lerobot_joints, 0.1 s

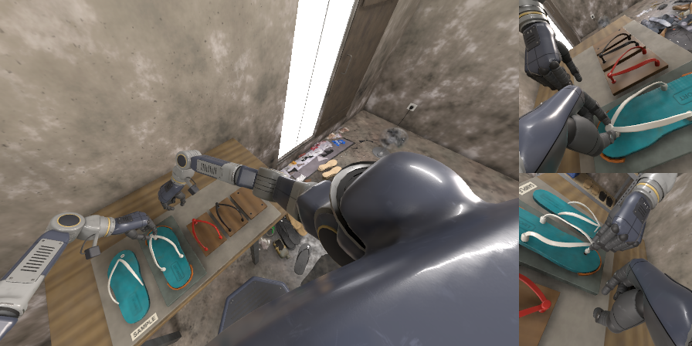R joints 2 52 -51 42 74 -64 -68, 560 47 923, 0 4 -100, 7 100 4, 12, tips 15 27 124, 15 66 125, 7 43 74, -10 40 66, -21 40 59. L joints 41 62 -93 53 110 -66 -77, 508 170 909, -16 -5 -99, -15 99 -3, 1, tips 15 -35 124, 16 -57 125, 7 -45 63, -10 -42 56, -22 -42 51. Torso joints 722. Base. Camera 96 -42 1575, 50 -35 -79, -58 -82 0
{"right_j1.pos": 2.3, "right_j2.pos": 52.0, "right_j3.pos": -50.8, "right_j4.pos": 42.4, "right_j5.pos": 74.2, "right_j6.pos": -63.7, "right_j7.pos": -67.6, "right_grip.pos": 13, "right_thumb_x.pos": 14.7, "right_thumb_y.pos": 27.4, "right_thumb_z.pos": 124.2, "right_index_x.pos": 15.0, "right_index_y.pos": 66.2, "right_index_z.pos": 125.2, "right_middle_x.pos": 6.6, "right_middle_y.pos": 43.2, "right_middle_z.pos": 73.9, "right_ring_x.pos": -10.0, "right_ring_y.pos": 40.0, "right_ring_z.pos": 65.9, "right_little_x.pos": -21.1, "right_little_y.pos": 39.5, "right_little_z.pos": 59.0, "left_j1.pos": 40.7, "left_j2.pos": 61.5, "left_j3.pos": -93.4, "left_j4.pos": 53.5, "left_j5.pos": 110.4, "left_j6.pos": -66.5, "left_j7.pos": -77.2, "left_grip.pos": 1, "left_thumb_x.pos": 15.2, "left_thumb_y.pos": -34.6, "left_thumb_z.pos": 123.8, "left_index_x.pos": 16.1, "left_index_y.pos": -56.9, "left_index_z.pos": 125.1, "left_middle_x.pos": 6.6, "left_middle_y.pos": -44.8, "left_middle_z.pos": 63.0, "left_ring_x.pos": -10.3, "left_ring_y.pos": -42.2, "left_ring_z.pos": 56.1, "left_little_x.pos": -21.9, "left_little_y.pos": -41.8, "left_little_z.pos": 51.0, "t1.pos": 721.7, "forward.pos": 0.0, "left.pos": 0.0, "turn_left.pos": 0.0}

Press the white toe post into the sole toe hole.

{"right_j1.pos": 2.3, "right_j2.pos": 52.0, "right_j3.pos": -50.8, "right_j4.pos": 42.4, "right_j5.pos": 74.2, "right_j6.pos": -63.7, "right_j7.pos": -67.6, "right_grip.pos": 13, "right_thumb_x.pos": 14.6, "right_thumb_y.pos": 27.7, "right_thumb_z.pos": 124.3, "right_index_x.pos": 15.0, "right_index_y.pos": 66.1, "right_index_z.pos": 125.0, "right_middle_x.pos": 6.6, "right_middle_y.pos": 43.3, "right_middle_z.pos": 73.8, "right_ring_x.pos": -10.1, "right_ring_y.pos": 40.2, "right_ring_z.pos": 65.5, "right_little_x.pos": -20.8, "right_little_y.pos": 39.6, "right_little_z.pos": 59.0, "left_j1.pos": 40.4, "left_j2.pos": 61.1, "left_j3.pos": -93.4, "left_j4.pos": 52.9, "left_j5.pos": 110.0, "left_j6.pos": -66.1, "left_j7.pos": -77.6, "left_grip.pos": 0, "left_thumb_x.pos": 19.2, "left_thumb_y.pos": -66.6, "left_thumb_z.pos": 108.8, "left_index_x.pos": 22.1, "left_index_y.pos": -24.9, "left_index_z.pos": 108.1, "left_middle_x.pos": 6.6, "left_middle_y.pos": -44.8, "left_middle_z.pos": 62.9, "left_ring_x.pos": -10.6, "left_ring_y.pos": -42.1, "left_ring_z.pos": 56.1, "left_little_x.pos": -21.5, "left_little_y.pos": -41.8, "left_little_z.pos": 50.9, "t1.pos": 721.7, "forward.pos": -0.1, "left.pos": 0.0, "turn_left.pos": 0.0}
